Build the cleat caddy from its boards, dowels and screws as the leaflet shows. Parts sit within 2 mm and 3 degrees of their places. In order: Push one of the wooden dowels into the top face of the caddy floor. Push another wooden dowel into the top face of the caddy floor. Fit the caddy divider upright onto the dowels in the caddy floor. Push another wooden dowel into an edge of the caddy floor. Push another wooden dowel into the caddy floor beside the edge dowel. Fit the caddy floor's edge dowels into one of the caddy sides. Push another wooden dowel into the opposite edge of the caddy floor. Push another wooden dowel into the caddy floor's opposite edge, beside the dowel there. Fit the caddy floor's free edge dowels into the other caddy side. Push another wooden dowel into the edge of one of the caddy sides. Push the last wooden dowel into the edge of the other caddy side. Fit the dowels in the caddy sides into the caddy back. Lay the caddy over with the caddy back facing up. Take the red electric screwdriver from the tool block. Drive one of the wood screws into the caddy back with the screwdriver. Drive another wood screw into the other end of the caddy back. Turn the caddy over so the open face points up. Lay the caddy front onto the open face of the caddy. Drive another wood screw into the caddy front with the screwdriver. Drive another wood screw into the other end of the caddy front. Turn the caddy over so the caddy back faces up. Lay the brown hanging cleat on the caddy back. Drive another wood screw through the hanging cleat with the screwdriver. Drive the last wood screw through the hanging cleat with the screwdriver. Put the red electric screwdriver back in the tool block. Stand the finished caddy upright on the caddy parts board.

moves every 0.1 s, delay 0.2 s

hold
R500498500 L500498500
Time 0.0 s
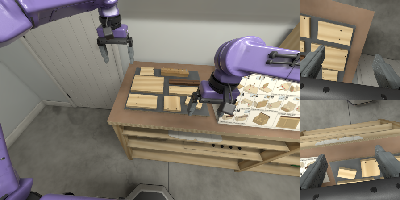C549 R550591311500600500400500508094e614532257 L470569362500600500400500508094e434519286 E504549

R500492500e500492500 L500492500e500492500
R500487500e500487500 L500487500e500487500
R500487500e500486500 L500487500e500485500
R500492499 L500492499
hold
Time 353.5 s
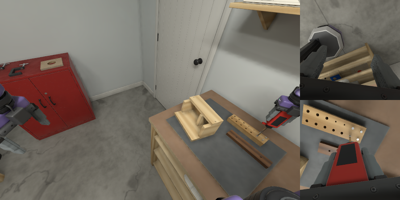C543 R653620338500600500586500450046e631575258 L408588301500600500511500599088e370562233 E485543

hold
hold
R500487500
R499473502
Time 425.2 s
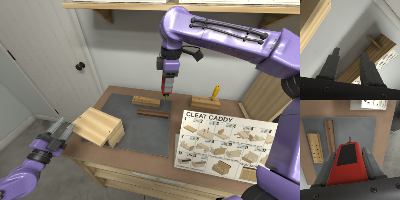C543 R516575348501600506499506400046e585532300 L410602332514491599440420501040e368562215 E485543

R467492484 L466470514496478448500
R468492484e479492501 L466475511497479447500
R468492483 L467481507498479447500
R467492483 L468485504498478447500e502493502
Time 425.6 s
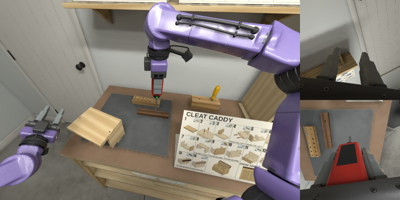C543 R505573343500600507499507400046e579529300 L399592337486497599408464486040e369559216 E485543

R467492484 L470490501499478448500e499503500
R467492484 L473494498499477448500e497510500
R467492483499500501500 L476499495500477448500e497510500
R468492483 L480501492500477448500
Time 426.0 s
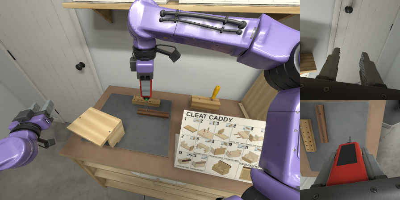C543 R495570338500600507499507400046e571526300 L389587339466513593409519464040e369559216 E485543

R468492483499499501500 L484504490500477448500
R468492483 L489506489500476449500
R468492483 L494508487500475449500
R467492483499499501500e472497496 L499510485500475450500
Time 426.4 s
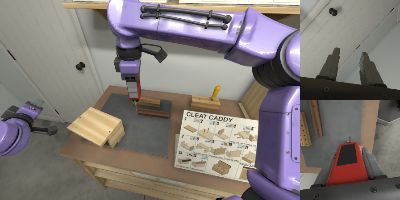C543 R484568333500600506499506400046e562524299 L383588336457536583445563444040e369560216 E485543

R468492483e471499497 L504511484500475450500
R468492483498499500500 L509511482500474450500
R469492484 L514511481499474450500
R470493484498499500500 L520511480497474451500
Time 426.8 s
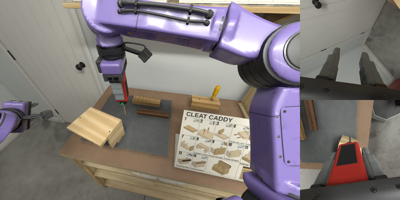C543 R474566328499600504500504400046e553523298 L384592331462559571503577437040e369560216 E485543

R472493485 L525511479496474451500
R474494486498500501500 L530510478494474452500
R477494488498500500500 L535511476493475452500
R480495489 L539513476492476454500
